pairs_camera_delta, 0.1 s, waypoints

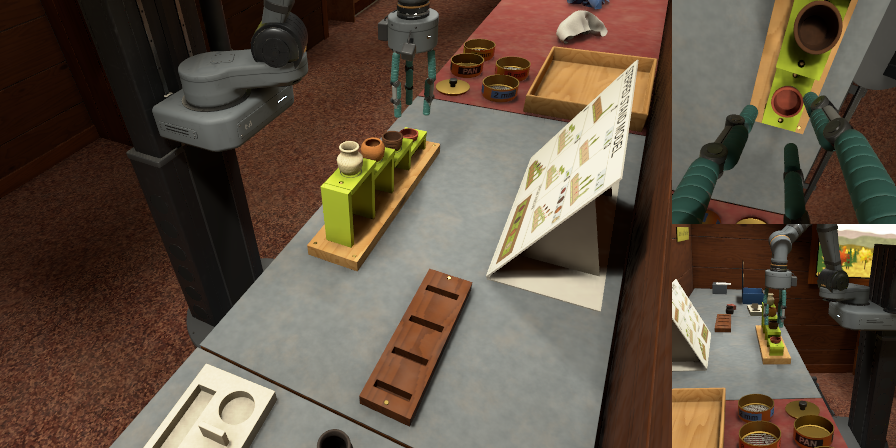R 168 -263 1110, 8 76 65, -86 39 -35, 57. Base. Camera 684, -7 -76 -65

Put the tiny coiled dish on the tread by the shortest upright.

position x=+23 y=-64 z=-81 rotation rx=+0.0 ry=-0.3 rz=+0.2 | base forward=+0 left=+0 turn_left=+0.0
